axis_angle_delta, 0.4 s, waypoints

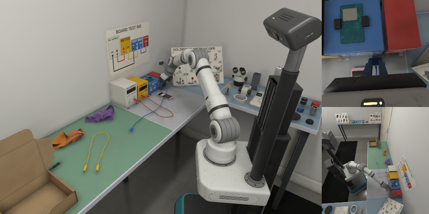R 407 -669 47, 38 -23 -90, -52 -86 0, 16. Base. Camera 299 905 800, 6 -86 -51, -100 -8 2

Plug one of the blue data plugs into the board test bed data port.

position: 0.8 -0.5 -0.1; rotation: -0.76 -0.65 -0.04 0.5; gripper: 0.0
base: 0.0 0.0 0.0
